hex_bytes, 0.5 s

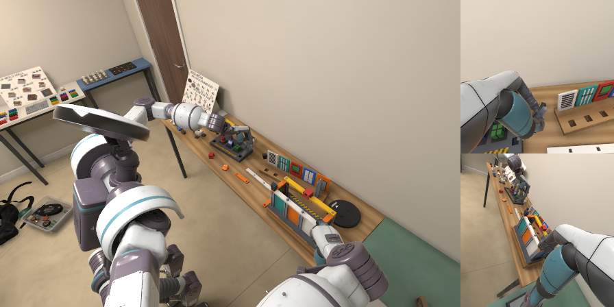R 183 721 296, 0 100 0, 13 0 99, 119, tips 21 -14 152, 30 130 154, 6 130 154. L 8 909 1013, 32 91 -26, -63 0 -78, 4, tips 21 -40 153, 24 -73 155, 9 -56 78. Camera 1065, -7 68 73, 99 11 0

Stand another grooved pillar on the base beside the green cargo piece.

8018028008008008000008008008008008008008008008006047B464B7B5C7E822FFF800800800800800800800800800
